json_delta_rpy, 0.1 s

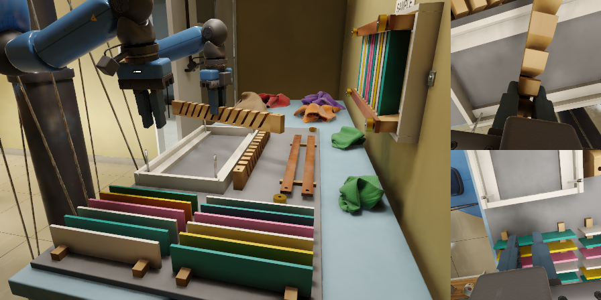R 350 -189 189, 0 14 -99, 100 2 0, 18. L 380 147 146, 0 0 -100, -43 -90 0, 22. Base. Camera 667 -728 328, -28 90 -32, 96 28 -3

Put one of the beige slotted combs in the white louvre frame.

{"left": {"position": {"x": -11.9, "y": -5.6, "z": -0.1}, "rotation": {"roll": -0.4, "pitch": 0.0, "yaw": -7.1}, "grip": 0.00}}
